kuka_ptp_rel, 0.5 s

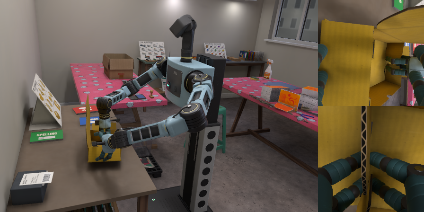R joints 47 25 -63 85 51 -92 -39, 479 -106 21, -1 0 -100, 1 100 0, 0, tips 19 -9 128, 19 4 127, -19 3 127, -19 -9 129. L joints 71 58 -98 89 -33 32 -97, 543 151 116, 31 -79 -53, -3 -57 82, 102, tips 19 59 131, 19 -59 131, -19 -65 130, -19 59 131. Torso joints 692. Base. Camera 704 1252 729, -36 -87 -34, -93 36 6

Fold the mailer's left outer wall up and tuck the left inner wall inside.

R: SET_ring({ring_x 0.5, ring_y 0.9, ring_z -0.8})
L: PTP_REL {A1 0.13, A2 0.06, A3 0.00, A4 0.14, A5 -0.13, A6 0.01, A7 0.23}
L: GRIP(101.8)
L: SET_middle({middle_x 0.0, middle_y 6.3, middle_z 0.6})
